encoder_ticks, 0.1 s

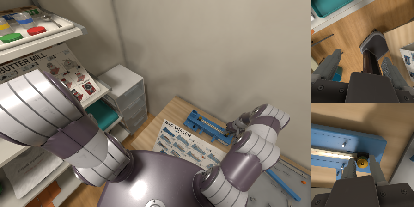R joints 33 63 15 71 0 30 -27, 460 -443 93, 1 0 -100, -10 -100 0, 32. L joints 63 -13 22 123 0 48 -35, 172 410 391, 0 1 -100, 48 -88 -1, 94. Torso joints 798. Base. Camera 14 16 906, 59 14 -80, 22 -97 0
2418,2765,2220,2861,2052,2391,1738,32,2769,1896,2296,3447,2048,2596,1652,94,798,0,0,2048

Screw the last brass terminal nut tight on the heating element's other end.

2419,2762,2223,2858,2054,2395,1406,32,2769,1896,2296,3448,2048,2596,1652,94,798,0,0,2048
